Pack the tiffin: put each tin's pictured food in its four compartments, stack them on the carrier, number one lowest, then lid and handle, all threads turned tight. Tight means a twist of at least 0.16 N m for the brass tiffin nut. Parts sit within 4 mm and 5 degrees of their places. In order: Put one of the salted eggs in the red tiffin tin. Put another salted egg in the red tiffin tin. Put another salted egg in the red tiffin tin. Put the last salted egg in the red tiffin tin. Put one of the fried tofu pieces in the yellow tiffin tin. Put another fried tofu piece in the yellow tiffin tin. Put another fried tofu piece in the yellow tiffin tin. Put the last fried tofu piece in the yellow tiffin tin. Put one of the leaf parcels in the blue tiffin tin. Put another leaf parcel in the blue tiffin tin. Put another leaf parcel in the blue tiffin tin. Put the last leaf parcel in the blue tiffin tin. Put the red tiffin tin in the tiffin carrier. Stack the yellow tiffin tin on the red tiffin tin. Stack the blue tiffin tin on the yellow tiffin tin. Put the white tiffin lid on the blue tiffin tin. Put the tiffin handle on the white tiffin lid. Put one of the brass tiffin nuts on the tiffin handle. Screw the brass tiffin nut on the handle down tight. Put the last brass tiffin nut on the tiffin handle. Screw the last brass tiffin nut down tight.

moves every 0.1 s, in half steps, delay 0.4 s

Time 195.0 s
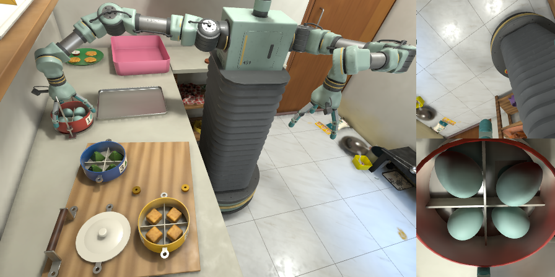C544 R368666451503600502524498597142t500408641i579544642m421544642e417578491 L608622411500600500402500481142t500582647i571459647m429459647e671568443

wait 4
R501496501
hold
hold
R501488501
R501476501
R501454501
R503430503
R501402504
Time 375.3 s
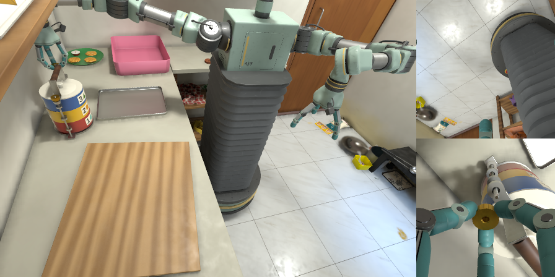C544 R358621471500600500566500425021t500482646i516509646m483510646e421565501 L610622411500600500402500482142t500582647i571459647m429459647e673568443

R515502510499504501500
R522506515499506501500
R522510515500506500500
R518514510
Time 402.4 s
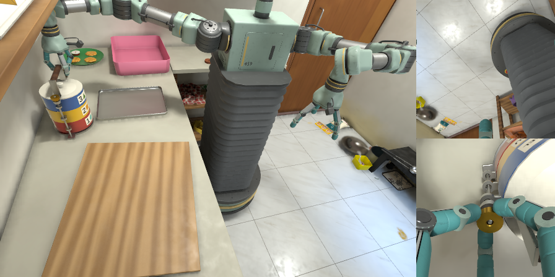C544 R362629474499600500464500407021t500486643i518507645m481511646e422570513 L610622411500600500402500482142t500582647i571459647m429459647e673568443

R504496507500494500500t500502499i491497496m510495495
R503496509500480500500t500501500i499499500m502499500
R500496508500456500500t500499500i501500500m499501500
R497496508500420500500t500497500i502500500m498501500
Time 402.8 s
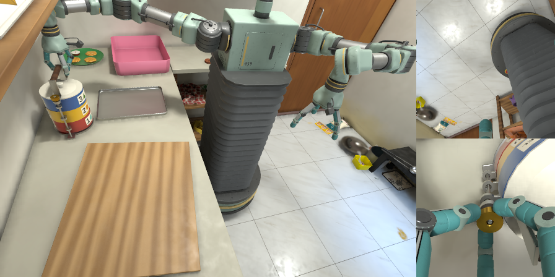C544 R363629474500600500463500407021t500486643i518507645m481511646e422570513 L610622411500600500402500482142t500582647i571459647m429459647e673568443

R493496504500390500500t500495500i503501499m498502499
R492498500500374500500
R492498497500372500500m499501500e496500479
R493498496501372501500t500498501i501501500
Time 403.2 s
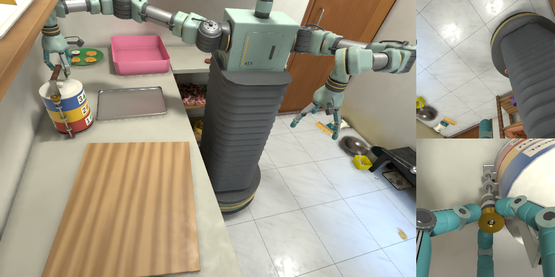C544 R362629475500600500487500401025t500485643i520508646m478512646e422569513 L610622411500600500402500482142t500582647i571459647m429459647e673568443

R496496496500388500500t500495502i501502501
R499496499500428500500t500494502i501503501
Rt500495502i501503501
Rt500496502
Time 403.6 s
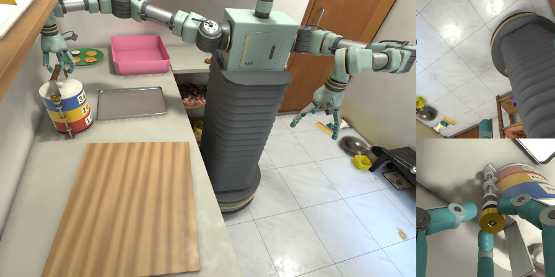C544 R361629475500600500553500415030t500481643i522509645m477513646e422568511 L610622411500600500402500482142t500582647i571459647m429459647e672568443

hold
hold
Rt500505500i497499500m503498500
R503496503500502500500
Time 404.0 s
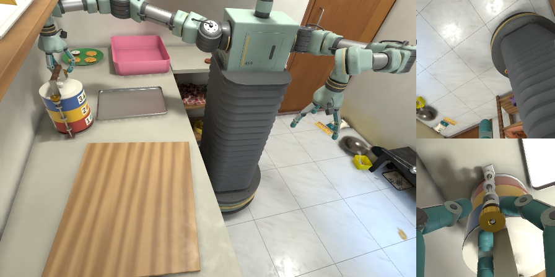C544 R360629474500600500583500444036t500475646i523512646m477513646e422567509 L610622411500600500402500482142t500582647i571459647m429459647e673568443

R503496503500506500500t500505500i497498501m503498501
R503496506500518500500t500503500i499500500m504498500
R506496506500558500500t500502500i501501500m504498500
R508498509500598500500t500503499i495498498m504498498e503506511
R511498509500628500500t500507497i490494496m509495495e501510516
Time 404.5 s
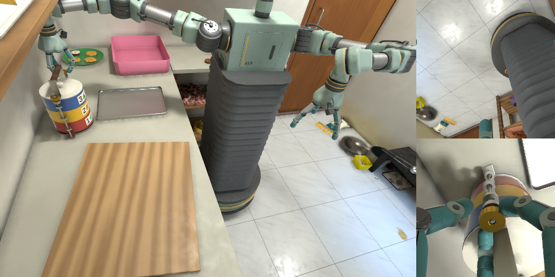C544 R360629474500600500582500443030t500478647i521512646m479512646e422567509 L610622411500600500402500482142t500582647i571459647m429459647e673568443

R511496509500636500500t500511495i484491493m515491492e501514516
R511496506500638500500t500509495i485492492m516490491
R511496506500630500500t500506497i486493493
R508496506500590500500
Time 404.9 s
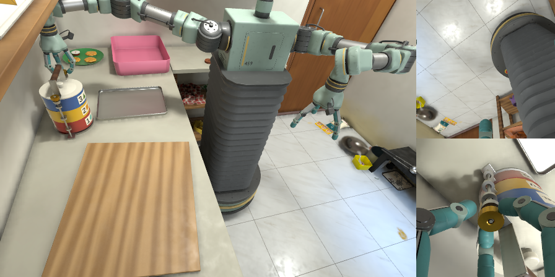C544 R361629474500600500544500410026t500482646i519511646m481512646e422568511 L610622411500600500402500482142t500582647i571459647m429459647e673568443

R507494507500544500500
Ri486494493
hold
hold
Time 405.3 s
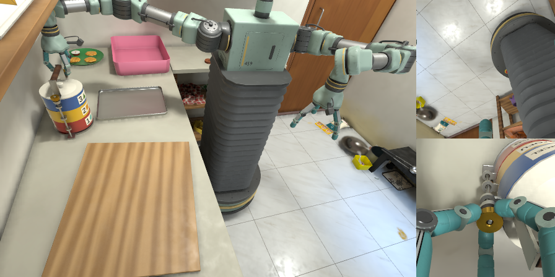C544 R362629474500600500468500405021t500486644i518509645m481512646e422570513 L610622411500600500402500482142t500582647i571459647m429459647e673568443

hold
Ri486495493
Rt500504498
Ri487495494m514491493
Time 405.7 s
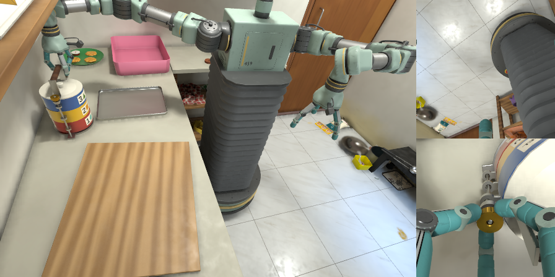C544 R363629474500600500464500407021t500486644i518509645m481512646e422570514 L610622411500600500402500482142t500582647i571459647m429459647e673568443

R504496507500490500500t500502499i494497497m507496497
R503496509500474500500t500499500i501500500m500501500
R500496508501442501500t500498500i502500500m499501500
R496496507501406501500t500496500i503501500m498501500
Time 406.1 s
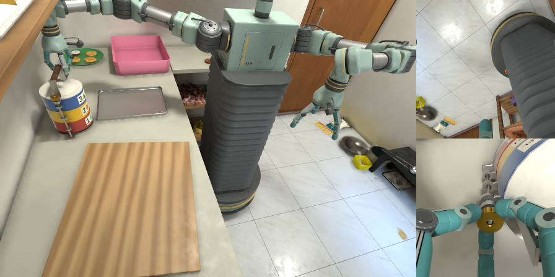C544 R363629474500600500464499407021t500487644i518509645m481512646e422570514 L610622411500600500402500482142t500582647i571459647m429459647e673568443

R491496503500382500500t500495501i503501500m498501500e496498479
R490496498500372500500e495500477
R492498494500372500500t500498500i501500500m499501500e495500477
R494498494501372501500t500496501i500501500e498494480
